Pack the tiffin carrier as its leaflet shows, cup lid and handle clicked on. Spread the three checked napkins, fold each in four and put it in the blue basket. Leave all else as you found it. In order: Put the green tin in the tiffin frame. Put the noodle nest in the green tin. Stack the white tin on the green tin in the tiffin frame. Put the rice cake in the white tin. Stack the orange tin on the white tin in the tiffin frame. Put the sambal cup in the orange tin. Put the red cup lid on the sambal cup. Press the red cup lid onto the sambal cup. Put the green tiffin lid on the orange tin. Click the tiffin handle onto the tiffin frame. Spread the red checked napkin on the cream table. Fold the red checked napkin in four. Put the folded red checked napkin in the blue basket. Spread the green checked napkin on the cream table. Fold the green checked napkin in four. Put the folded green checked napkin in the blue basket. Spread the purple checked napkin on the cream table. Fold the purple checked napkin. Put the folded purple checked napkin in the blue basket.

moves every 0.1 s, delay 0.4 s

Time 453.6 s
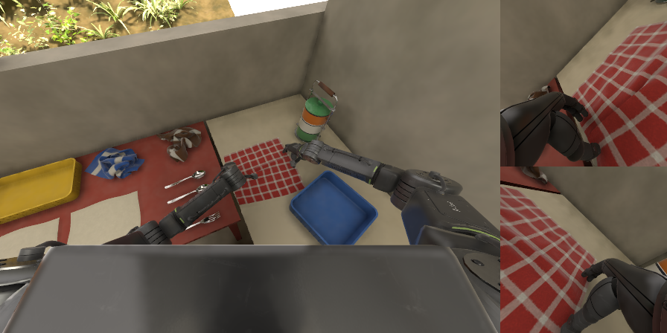C560 R542668359500600501465499594077t512494605i520584606m506584605r492533555l482533550e593591285 L477667336500600500528500404045t513489604i520432605m505432605r492466555l482467550e427621262 E500560

R499502499 L499506500
R499502499 L499505499
L500503499
hold
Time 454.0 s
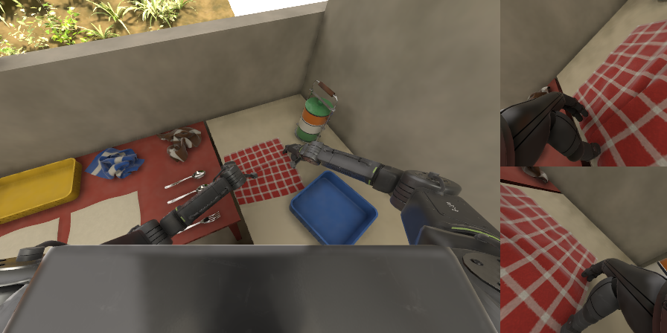C560 R542669359500600501465499594077t512494605i520584606m506584605r492533555l482533550e593591285 L477669338499600501529501404045t513489604i520432605m505432605r492466555l482467550e427621263 E500560

hold
hold
hold
hold
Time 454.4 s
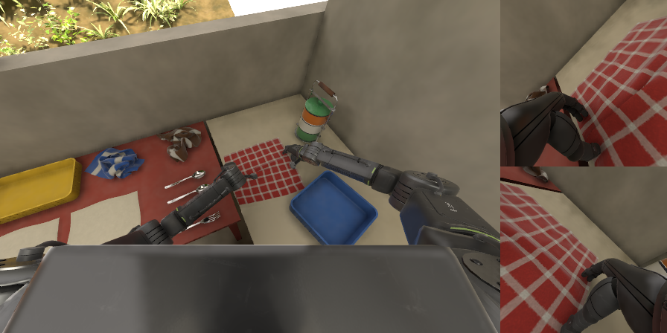C560 R542670359500600501465499594077t512494605i520584606m506584605r492533555l482533550e592592285 L477670338499600501528501404045t513489604i520432605m505432605r492466555l482467550e428621263 E500560

hold
L499500499
L499501499
hold
L499501499
L499501499
Lt499503500i500497500m500497500
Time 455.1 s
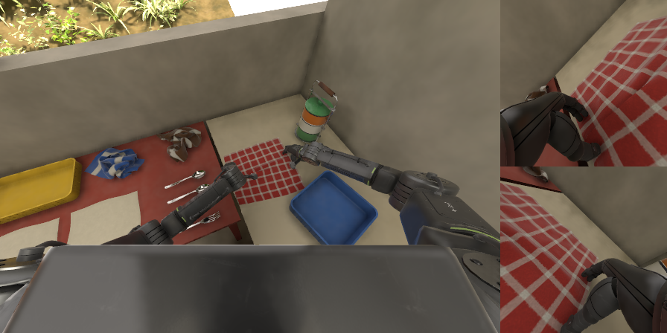C560 R542670359500600501465499594077t512494605i520584606m506584605r492533555l482533550e592592285 L477670338499600501528501404045t513489604i520432605m505432605r492466555l482467550e428621263 E500560

hold
Lt499504500m500497500
Li500498500m500498501
L500501499t500506501i500495500m500495501
Lt500506501m500494501
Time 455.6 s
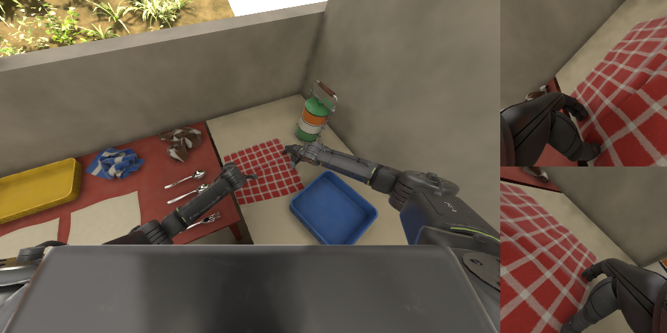C560 R542670359500600501465499594077t512494605i520584606m506584605r492533555l482533550e592592285 L477671338499600501528501404048t513490604i520430605m505430605r492466555l482467550e427621263 E500560

Lt500505500i500498500
L499501499m500496500
Lt500505499i500498500m500493500
hold
Lt501507499i500495500m499491500
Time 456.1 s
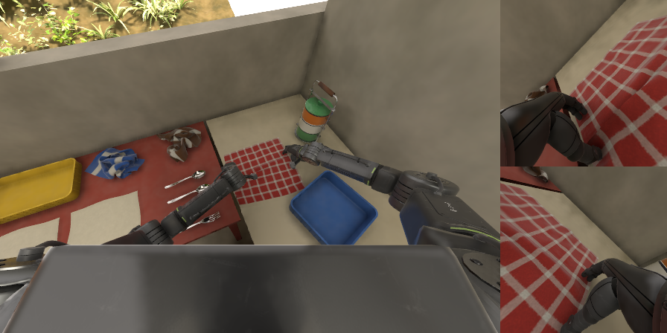C560 R542670359500600501465499594077t512494605i520584606m506584605r492533555l482533550e592592285 L477670338499600501529501404058t512496605i520426605m505426605r492466555l482467550e428621263 E500560

Lt501504500m499493500
Lt500500501
Lt500498501
Lt500501500i500497500m500496499
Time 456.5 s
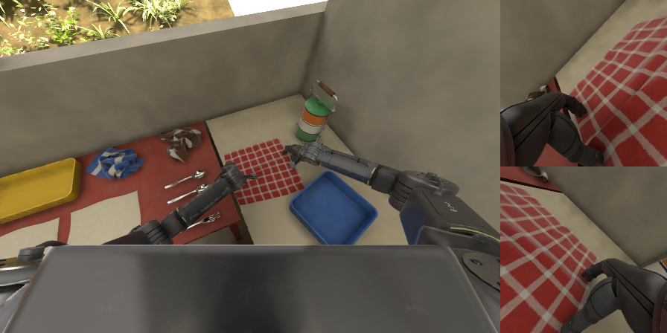C560 R542670359500600501465499594077t512494605i520584606m506584605r492533555l482533550e592592285 L477671338499600501528501404066t512501604i520424605m505421605r492466555l482467550e428621263 E500560

Lt500501500
Lt500505500i500494500m501494500
Lm501499501
Lt500504499m501502501
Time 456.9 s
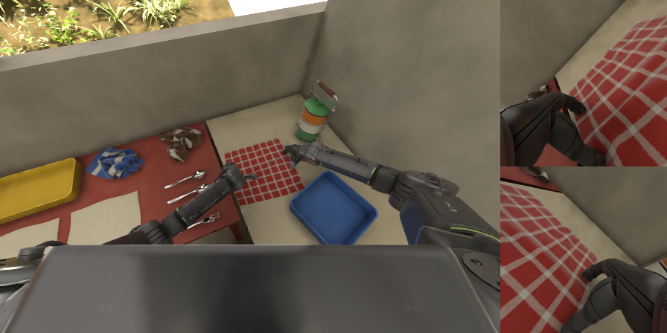C560 R542670359499600501465499594077t512494605i520584606m506584605r492533555l482533550e592592285 L477671338499600501528501404073t513503605i520420605m505415605r492466555l482467550e428621263 E500560

Lt500503499
Lm500504500
L500501499t500501500
Lt500499501m500504501
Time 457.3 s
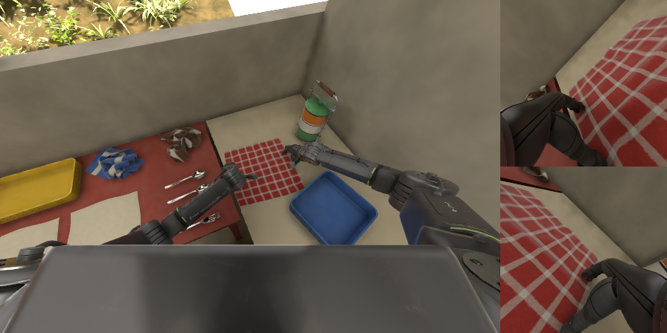C560 R542670359500600501465499594077t512494605i520584606m506584605r492533555l482533550e592592285 L477671338499600501529501404081t513507604i520414605m505411605r492466555l482467550e428621263 E500560

Lt500498501
Lm500504501
Lt500497501m500503501
Lt500490502i499504501m500506500r500500499l501500499
Lt501481503i499508502m500510501r500500497l501500498
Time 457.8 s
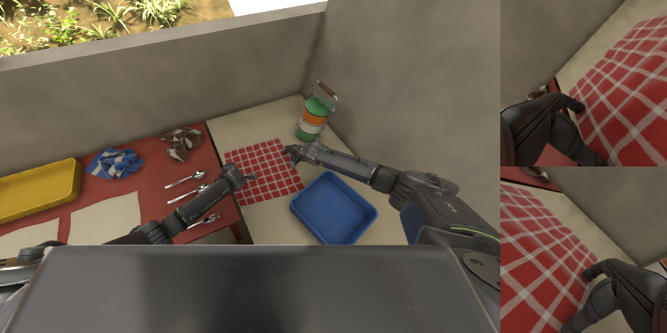C560 R542670359500600501465499594077t512494605i520584606m506584605r492533555l482533550e592592285 L477671338499600501528501404081t512509604i520414605m505413605r492466555l482467550e428621263 E500560

Lt501479503i499509502m500512500
Lt501486502i500506501m500507500l501500498
Lt501494500i500501500m500501500r500500498l500500498
Lt501500499i500499499m500498500r500500498
Lt501503499i500497499m500497500r500500498l500500498
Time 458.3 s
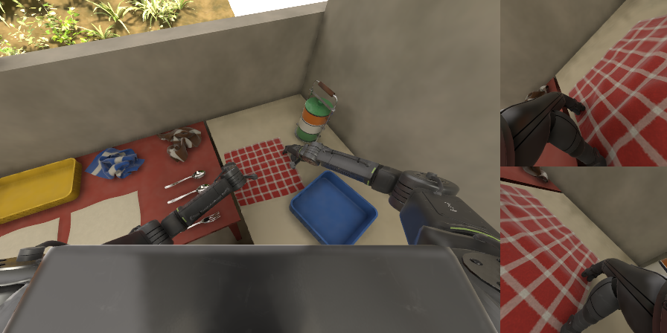C560 R542670359500600501465499594077t512494605i520584606m506584605r492533555l482533550e592592285 L477670338499600501528501404069t512500606i519419607m505420606r492466554l482467549e428621263 E500560

R499501500 Lr500499498
R500504499 Lt501502499r500499499l500499499
R500505499 Lt501502499i500499499m500498500r500499501l500499500
R500505499 Lt501503499l500500501
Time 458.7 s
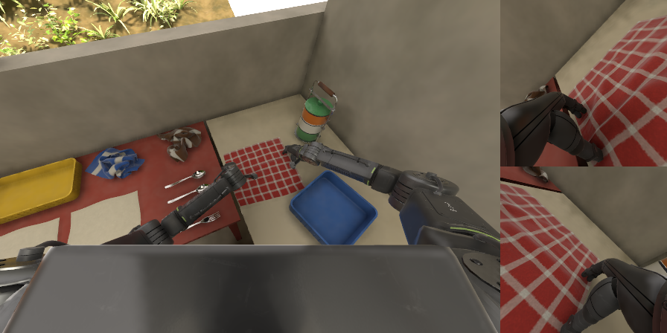C560 R542670359499600501465499594077t512494605i520584606m506584605r492533555l482533550e592592285 L477670338499600500528500404061t512496606i519422607m505423605r492466551l482467547e428621263 E500560

R500505499 Lt500501500i500500499m500499500r500500502l500500502
R500504499i499501499 Li500501500m500501500r500500502
Rt501501500 L499502500l500500502
R500503499 L499503500r500500502
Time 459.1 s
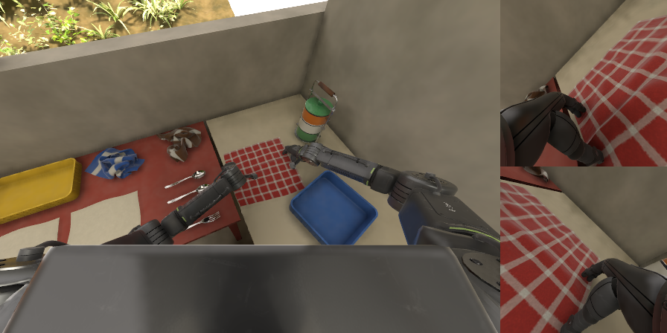C560 R542671359499600501465499594078t512494604i520584606m506584605r492533555l482533550e592592285 L477671338499600500528501404065t512498605i519420606m505422605r492465551l482466546e428621263 E500560

hold
hold
Rt501502501m500501501
Rt502502501
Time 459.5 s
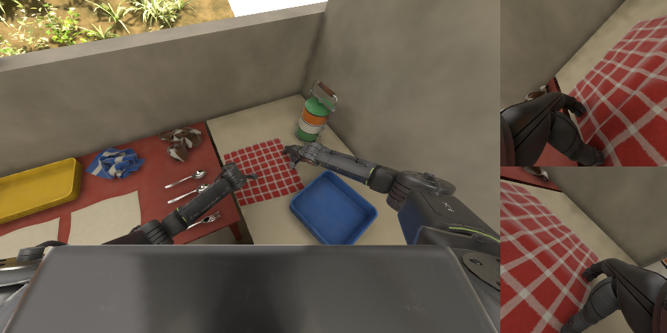C560 R542671360500600501465499594078t512493604i520584605m505584605r492533555l482533550e591592286 L477671338499600501528501404065t513499605i519421606m506422605r492465553l482466548e428621263 E500560

Rt502503501m500502501
hold
hold
Rt501506500i500494500m500496500 Lt500496500i500502500m500502500
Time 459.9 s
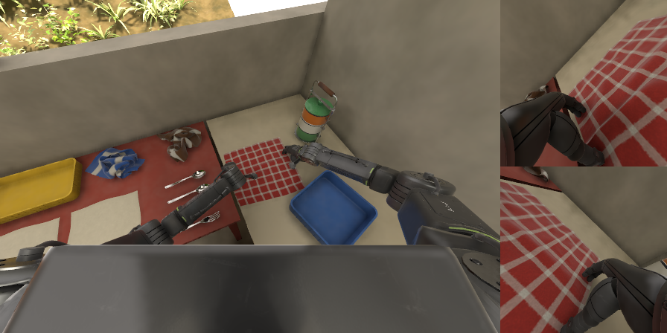C560 R542671360500600501465499594078t512493604i519585605m505584605r492533555l482533550e591592286 L477671338499600500529501404065t512499605i519421606m506422605r492466554l482466548e428621264 E500560

R500503499 L499502499t501488500i500506500m500506500r500500499l501500499
R500502499t500506500 Lt501480500i500509501m500510500r500500498l500500498
Rt500504500m500499500 Lt501477498i500510500m500511499
Rt500510501i500494500m500495500l500500499 Lt501485499r500500498l500500498
R500503499t501518501i500490501m500490500r500500498l500500498 Li500507499m500505500r500500498l501499498
Rt501525500i500487501m500486500l501500498 L500502499i500505499
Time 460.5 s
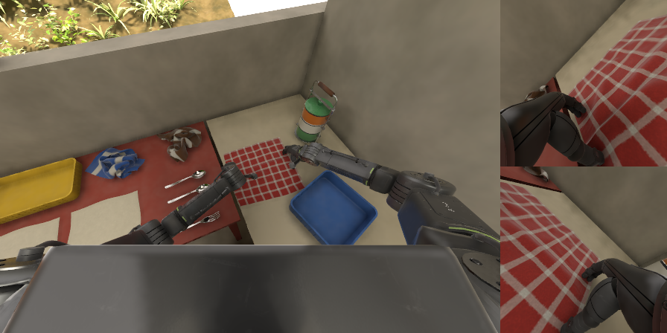C560 R542671360499600501465499594073t513496604i519579605m505583605r492533555l482533550e591592286 L477671338499600500528500404059t513496605i519425606m506425605r492466553l482466548e428621264 E500560

Rt501524499i500489500m500488500r500500497l501500498 Lt500506501i500501500m500498501r500500501l500500501
R500503499i500491499m500491499l501500498 Lt499514501i500494500m500492501r499500503l501502503
R500502500t501511498i500492499m500492499r500500498 Lt499517501i500492500m500490501l500501502
Rt501505499i500493499m500493499r500500498l500500498 Lt499517500i500493500r500500503l500500501
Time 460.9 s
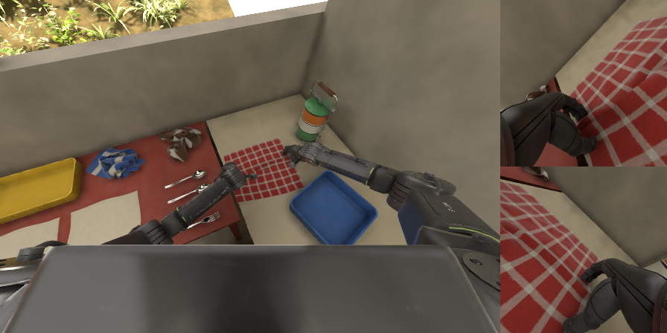C560 R542671360500600501465499594058t512503605i519572605m505577605r492533554l482533549e592592286 L477671338499600501529501404033t513479604i520432605m506435604r492466551l482466545e428621263 E500560

R501502499t501501500m500496500r500500498l500500498 Lt500515499m500495500l500500501
Rt500498500i500497500r500500498 Lt501511499i500499500m500496500
Rt500498501m500499501r499501499l500501499 Lt501507499l500500501
R500502499t500497501l500501500 Ll500500502
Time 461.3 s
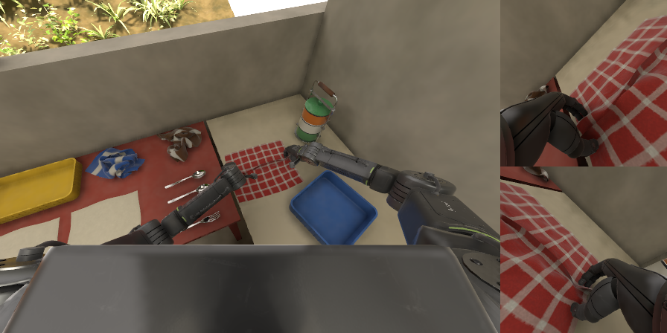C560 R542671360500600501465499594027t513523603i519561605m505564604r492533552l483533547e591592286 L477670338499600501529501404048t512489605i520427605m506428605r491466553l482467548e428621263 E500560

R500503499t500497501r500501501l500501501 Lt500498501m500499501
Ri500499500r500501502l500500502 L499502500t500488501i500504500m500504500l501500500
Rr500500502l500500502 Lt500479500i500508500m500508499r500500497l500500498
Rr500500502 Lt501475499i500510500m499511499
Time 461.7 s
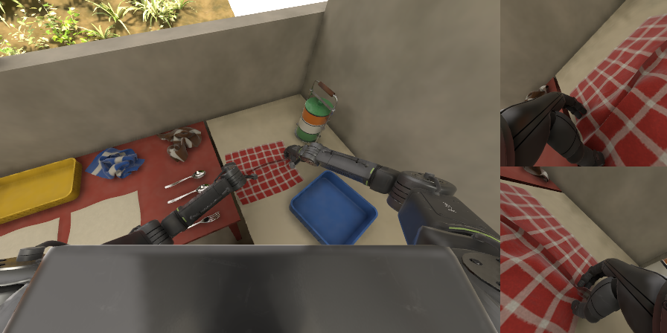C560 R542671360499600501465499594023t513524603i519557605m505562605r492534550l482533545e592592285 L477671338499600501528501404063t513502604i520425605m506426605r492466555l482467549e428621263 E500560

Rr500500502l500500502 L499503500t501481499i500508500m500509499l500500498
Rt500496501i500501501 Lt501487498i500508499m500508499r500500498l501500498
Rt499492501i501506501m500504501r500500502 L499502499t501495499i500507499m500506500r500500498
Rt499487501i501512501m500508501l500500501 Lt500499500r500500498l501499498
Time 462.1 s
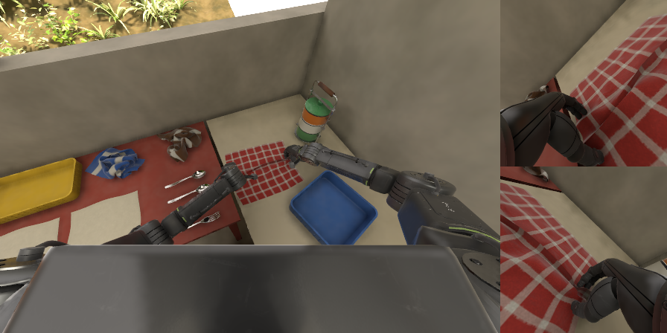C560 R542671360499600501465499594023t513523603i519557605m505561605r492534552l482534547e591592286 L477671338499600501528501404049t512492604i520430605m506431604r492466553l482467549e428621263 E500560

R501502498t500486501i500514500m500509500r500500502 L500502499t500502501i500504500r500500498l500500498
R501502498499500499500t500487501i500512500m500508500l500500501 Lt500503501m500501501r499499498l500499499
Rt500489500i500509499m500506500 Lm500501501r499499500
Rt500490500i500502500 Lr500500501l500500501
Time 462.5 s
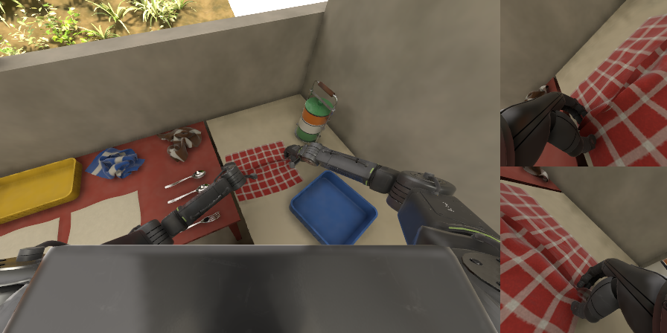C560 R542671360499600501465499594026t513521604i520558605m505562605r492534554l482534548e592592285 L477671338499600501529501404025t513477603i520438605m505441604r492466551l483467546e428621263 E500560

Rt501492499m500503500l501499501 Lr500500502l500500502
Rt500503500i500494500m500497500 Lt500504501
R500503499i500495500m500496500 Lt499506501i500498501m500497501r500500502l500500501
Ri500495500 Lt499510501i500494501m500492501r500501504l500501502
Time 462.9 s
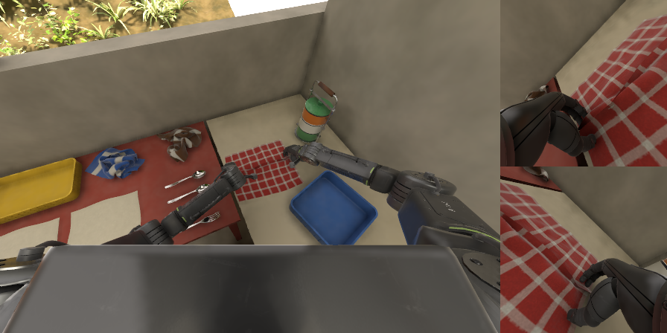C560 R542671360500600500465500594050t512509605i520572605m505571605r492534555l482534549e592592286 L477671338499600501529501404023t513477603i520441605m505442605r491465549l482466545e428621263 E500560

Rt500505500 Lt500510501i500493501m500491501r500501504l500501503
Rt501501500i500499500m500500501 L500502499t500510501i500493500m500491500
Rt501508500i500496500m500497500r500500499l500500499 Lt500508501i500494500m500493500
Rt501517498i499491499m500493499r500500497l500500498 Lt500507500
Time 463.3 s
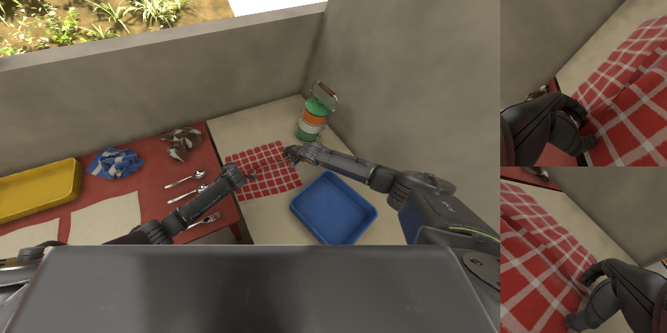C560 R542671360500600501465499594050t512506604i520569605m505569605r492534555l482533550e591592286 L477671338499600501529501404025t513479604i520440605m505442605r492465552l482466547e428621263 E500560

R501502499t502523497i499488499m500490498 Lt500507500i500499500
Rt502522496i499489498m500490498l501500498 Lt500499500i500505500m500504500
R501502499t501515496i500490498m500491498r500500498l501500498 Lt500496500
Rt500504500i500494500m500494500r500500498 Lm500505500
